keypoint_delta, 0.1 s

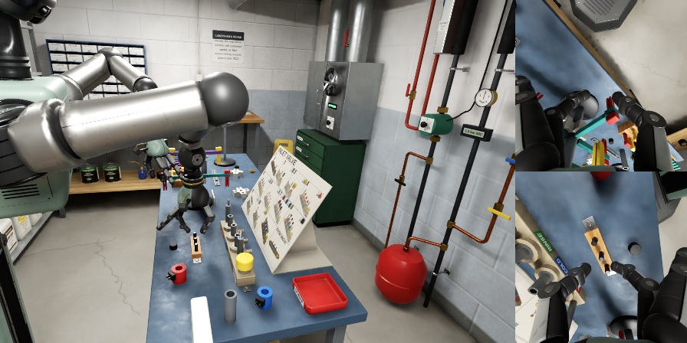R -171 487 789, 1 100 0, -100 1 5, 29, tips 0 -24 145, 23 103 129, 0 22 146, -23 99 132. L -354 410 1018, 0 100 0, -86 -1 51, 32, tips 0 26 145, 23 -101 131, 0 -24 146, -23 -102 129. Base. Camera 564, 2 35 94, 100 -5 0

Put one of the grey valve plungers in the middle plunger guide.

R500517499494499501503499501t500501500i500500499m500501500r500503498 L500500500497500502504500498t500500500i500498498m500500500r500500500 B500500500
